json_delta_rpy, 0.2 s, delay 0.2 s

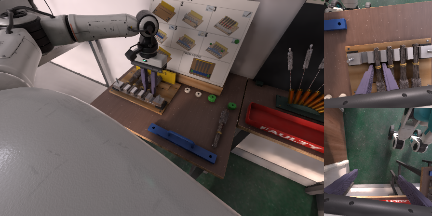R 330 -345 224, 0 0 -100, 0 100 0, 128. L 441 356 31, -6 -1 -100, -21 98 0, 28. Base. Head 38 52. Camera 130 46 452, 49 38 -78, 62 -79 0

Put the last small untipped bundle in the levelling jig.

{"left": {"position": {"x": 0.1, "y": 0.0, "z": 6.0}, "grip": 0.20}}
